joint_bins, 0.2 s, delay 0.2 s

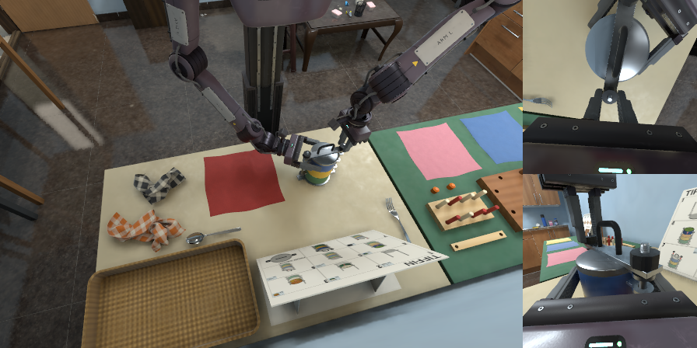R joints -6 13 -50 63 -10 41 -3, 329 104 120, 52 86 0, 86 -52 0, 95. L joints 69 47 -110 111 -61 -26 67, 333 177 170, 0 0 -100, -99 -10 0, 23. Torso joints 944. Base. Camera 762 -223 844, -49 13 -86, 24 97 1

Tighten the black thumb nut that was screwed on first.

128 128 128 128 128 128 128 210 134 126 120 128 131 131 109 1 128 128 128 128
